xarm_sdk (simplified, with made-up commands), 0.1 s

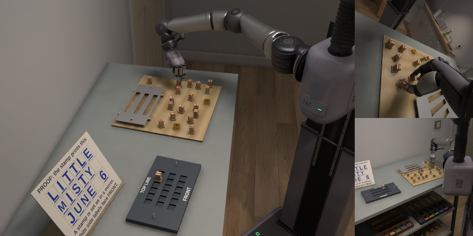R 172 -577 58, 0 0 -100, 17 98 0, 11, tips 13 23 104, 13 56 105, 5 36 63, -8 34 56. Base. Camera 1098 513 935, -51 -61 -61, -77 64 0
arm.set_servo_cartesian([172.5, -577.3, 58.0, -180.0, -0.1, 170.0])
arm.set_gripper_position(114)
arm.move_thumb(12.8, 22.7, 104.4)
arm.move_index(13.1, 56.1, 105.2)
arm.move_middle(5.5, 36.2, 62.7)
arm.move_ring(-8.5, 34.0, 55.5)
base.move(0.0, 0.0, 0.0)

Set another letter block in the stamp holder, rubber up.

arm.set_servo_cartesian([172.4, -578.1, 44.3, -180.0, -0.2, 170.0])
arm.set_gripper_position(119)
arm.move_thumb(12.9, 22.5, 104.5)
arm.move_index(12.9, 55.2, 105.1)
arm.move_middle(5.4, 36.1, 62.7)
arm.move_ring(-8.5, 33.6, 54.9)
